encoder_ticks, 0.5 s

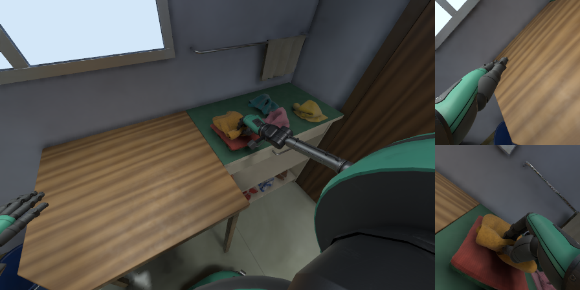R joints 3 55 -14 87 27 -7 28, 562 -428 860, 54 2 -84, 84 3 54, 2, tips 10 39 123, 21 55 126, 4 57 127, -13 49 122, -28 50 109. L joints -3 83 -24 124 26 -29 53, 435 291 892, 20 -4 -98, -94 25 -21, 29, tips 56 -104 74, 27 -144 97, 4 -153 102, -18 -145 97, -40 -122 85. Torso joints 316. Base. Head -29 43. Camera 97 -40 1374, 60 -35 -72, -48 -88 3
2082,2673,1886,3032,2358,1968,2372,2,10,39,123,21,55,126,4,57,127,-13,49,122,-28,50,109,2011,2996,1774,3454,2338,1718,2651,29,56,-104,74,27,-144,97,4,-153,102,-18,-145,97,-40,-122,85,316,0,0,2048,1723,2537

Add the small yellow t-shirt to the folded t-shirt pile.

1962,2627,1980,3061,2315,2022,2356,0,20,74,105,19,33,116,5,44,120,-12,47,121,-28,51,109,2013,2994,1774,3454,2339,1716,2649,29,56,-104,75,27,-144,97,5,-152,102,-18,-145,97,-40,-123,85,316,0,0,2048,1724,2537
